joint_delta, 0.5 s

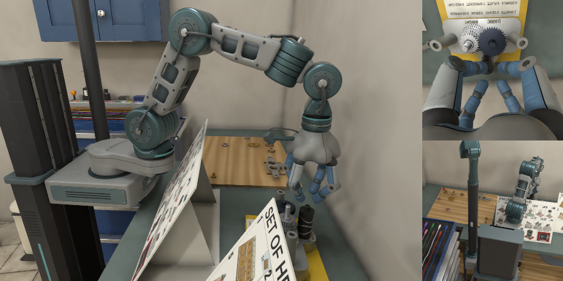R joints 18 -3 23 93 -2 63 -57, 618 -156 961, 2 1 -100, 73 69 2, 31, tips 0 -25 156, 25 0 157, 0 24 157, -25 0 157. Torso joints 573. Base. Camera 447 -700 1292, -10 93 -36, 99 11 0

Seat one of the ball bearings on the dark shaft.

R406470438602519467646504t500498501i501500500m500502500r498500500 B500500500
